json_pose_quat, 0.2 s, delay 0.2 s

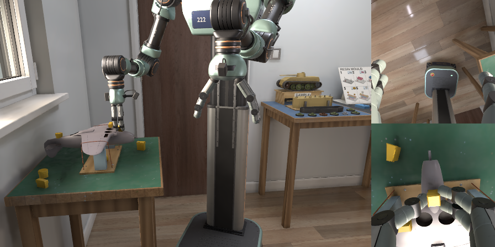R 377 -331 136, 2 3 -100, 91 41 3, 12, tips 0 -14 145, 12 15 147, -12 16 146. L 605 131 266, 0 0 -100, 0 -100 0, 126, tips 0 75 145, 12 -74 147, -12 -74 147. Base. Camera 1271 264 428, -91 -33 -26, -34 94 -1
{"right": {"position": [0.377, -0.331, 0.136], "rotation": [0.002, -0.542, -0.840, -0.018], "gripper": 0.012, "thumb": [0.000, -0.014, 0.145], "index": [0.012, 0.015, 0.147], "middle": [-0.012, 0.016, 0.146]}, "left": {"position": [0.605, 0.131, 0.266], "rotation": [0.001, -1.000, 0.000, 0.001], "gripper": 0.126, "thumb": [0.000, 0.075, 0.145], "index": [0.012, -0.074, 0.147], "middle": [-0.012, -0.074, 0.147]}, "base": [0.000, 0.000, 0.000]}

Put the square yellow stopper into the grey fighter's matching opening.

{"right": {"position": [0.377, -0.331, 0.135], "gripper": 0.019, "thumb": [0.000, -0.018, 0.146], "index": [0.012, 0.019, 0.147], "middle": [-0.012, 0.020, 0.146]}}
